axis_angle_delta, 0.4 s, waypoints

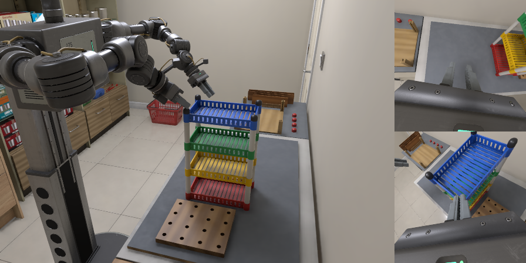R 536 -71 413, 49 53 -69, 73 -69 -1, 3. L 541 381 295, 68 -19 -71, -26 -96 0, 24. Base. Camera 788 -986 781, -20 87 -45, 98 22 -1

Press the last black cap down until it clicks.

right position: 0.4 -0.2 -2.6; rotation: -0.62 0.77 0.17 2.8; gripper: 0.6
left position: 0.4 0.0 -0.2; rotation: -0.01 1.00 -0.01 0.3
base: 0.0 0.0 0.0
